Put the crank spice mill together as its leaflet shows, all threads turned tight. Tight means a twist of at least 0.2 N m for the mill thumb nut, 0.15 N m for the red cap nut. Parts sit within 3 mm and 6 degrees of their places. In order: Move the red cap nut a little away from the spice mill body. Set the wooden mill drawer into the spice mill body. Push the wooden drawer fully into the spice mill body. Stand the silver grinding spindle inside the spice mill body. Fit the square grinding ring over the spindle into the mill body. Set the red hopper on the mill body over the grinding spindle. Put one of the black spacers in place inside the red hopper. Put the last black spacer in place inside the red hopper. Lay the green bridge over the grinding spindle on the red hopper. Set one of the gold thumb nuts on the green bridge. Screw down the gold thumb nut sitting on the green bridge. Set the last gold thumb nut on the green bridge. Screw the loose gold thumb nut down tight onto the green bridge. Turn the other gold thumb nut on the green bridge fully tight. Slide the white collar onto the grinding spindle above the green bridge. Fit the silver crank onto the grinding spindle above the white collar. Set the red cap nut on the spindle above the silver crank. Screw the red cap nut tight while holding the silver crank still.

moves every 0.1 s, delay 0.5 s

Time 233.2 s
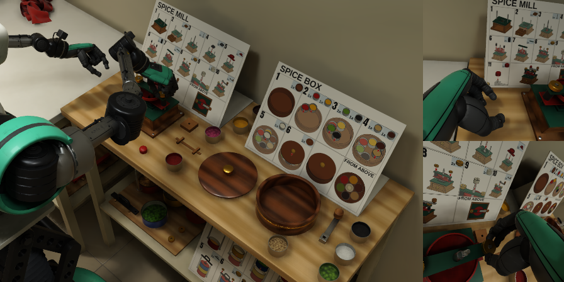C546 R465771560500600500599500511015t512530624i524563625m507559623r490543556l478542551e451713473 L411774594560573468452500412015t515474624i515431625m507457574r490459566l479461559e301714547

hold
R502499501500505500500
R502499501500509500500t517537481i497480491
R502499500500511500500
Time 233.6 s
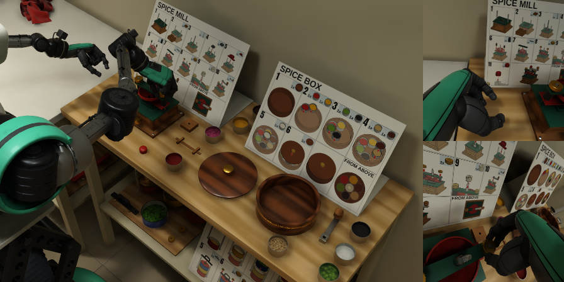C546 R465771560500600500600500499015t512531624i524563625m507559623r490543556l478542551e446712475 L411774594560573468452500412015t515474624i515431625m507457574r490459566l479461559e301714547

R502499500500511500500
hold
hold
hold
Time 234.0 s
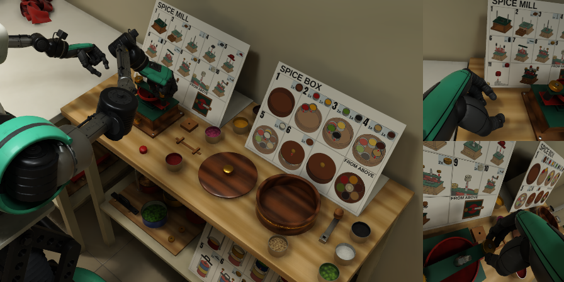C546 R465771560500600500600500495015t512530624i524563625m507559623r490543556l478542551e443711477 L411774594560573468452500412015t515474624i515431625m507457574r490459566l479461559e301714547

Rt514529489i496485495m499491496
Rt505510498i498495499m499497499
Rt500499500i500501500m500501500
R501499500i500502500
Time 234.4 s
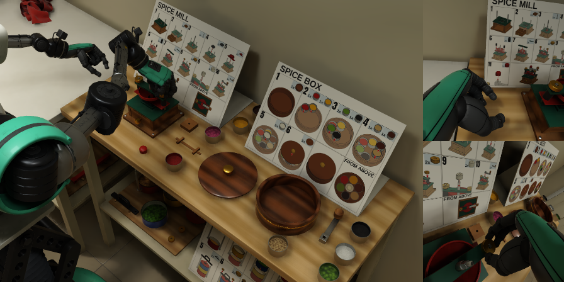C546 R465771560500600500599500485015t512531624i526563624m507559623r490543556l478542551e439710479 L410774594560573468452500412015t515474624i515431625m507457574r490459566l479461559e301714547

Rt502500499i500503500m501502500
R500499500501501500500t502499499i500503500m500503500
Rt503495500i500506500m500506501r500499501l500499501
Rt504493500i499507500m500509501r500500503l500500503
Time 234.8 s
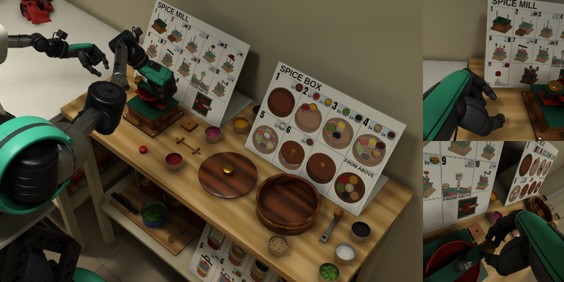C546 R465771560500600500599500485016t512530624i525563625m506559623r490543556l478542551e439710479 L411774594560573468452500412015t515474624i515431625m507457574r490459566l479461559e301714547

R500500500t504494500i499504500r500499504l501498505
Rt502498501m500505501r500497505l500499503
Rt501501501i499500501r500498505l501498504
Rr500499505
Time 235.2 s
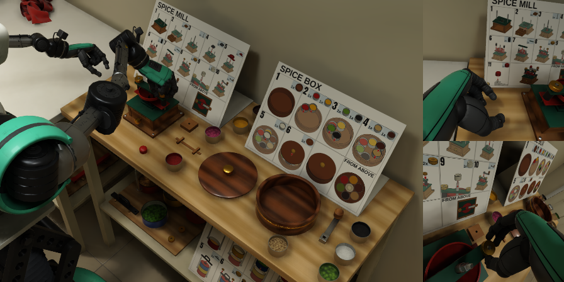C546 R465771560500600500599500484023t511526623i525566625m507562623r490543556l478542551e439710479 L411774594560573468452500412015t515474624i515431625m507457574r490459566l479461559e301714547

Rt500502500l501499503
Rr500500502
Rr500500501l500500501
hold
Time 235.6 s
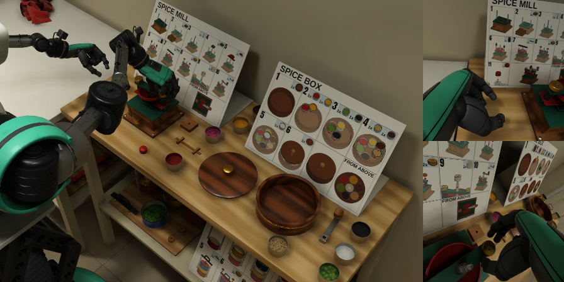C546 R465771560500600501599500484036t515520624i524571625m507570625r490541561l478540556e439710479 L411774594560573468452500412015t515474624i515431625m507457574r490459566l479461559e301714547

Lt500501501i500498501
Lt500509502i500489502m499499511
Lt500522502i503478502m498487534
Lt500531499i506471499m498462546
Lt500528497i506477498m498444537
Li506485497m502452516
